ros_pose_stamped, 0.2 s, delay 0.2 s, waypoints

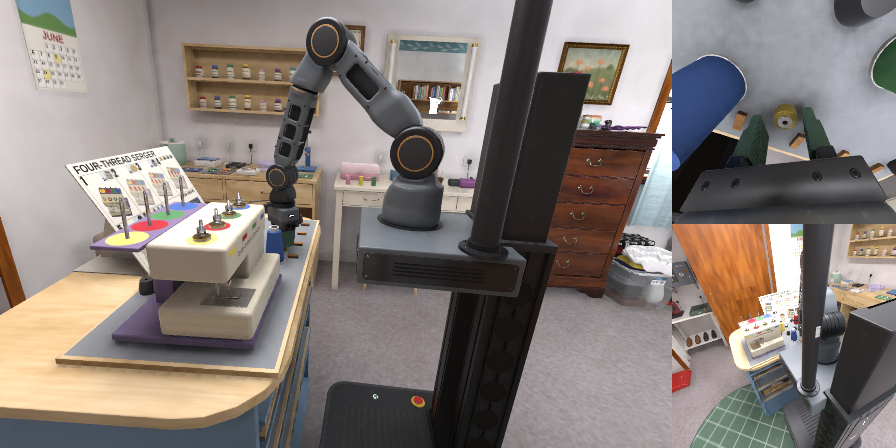R 399 -112 45, 0 0 -100, 66 -75 -1, 44. Base. Camera 179 744 406, 8 -94 -33, -99 -10 5
pose: {position: {x: 0.3995, y: -0.1116, z: 0.0450}, orientation: {x: -0.936, y: -0.351, z: 0.001, w: 0.003}}
gripper: {position: 0.0438}
base: {forward: 0.0000, left: 0.0000, turn_left: 0.000}

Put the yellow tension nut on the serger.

pose: {position: {x: 0.3998, y: -0.1123, z: 0.0233}, orientation: {x: -0.936, y: -0.351, z: 0.000, w: 0.002}}
base: {forward: 0.0001, left: 0.0000, turn_left: -0.001}
